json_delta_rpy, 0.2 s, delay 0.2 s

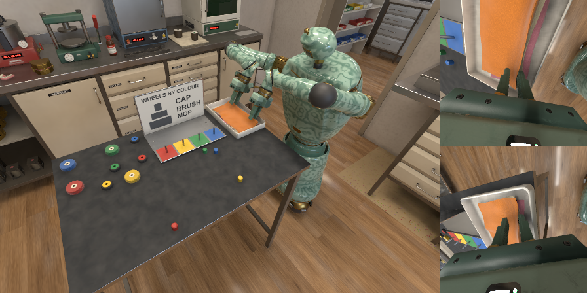R 476 -235 39, 42 -1 -91, -91 1 -42, 22. L 481 -68 40, 42 0 -91, -91 2 -42, 17. Base. Camera 1139 588 691, -42 -60 -68, -83 56 2

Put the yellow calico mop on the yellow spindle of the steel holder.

{"right": {"position": {"x": -0.3, "y": 0.2, "z": 1.2}}, "left": {"position": {"x": -1.0, "y": -0.2, "z": 2.8}, "grip": 0.20}}
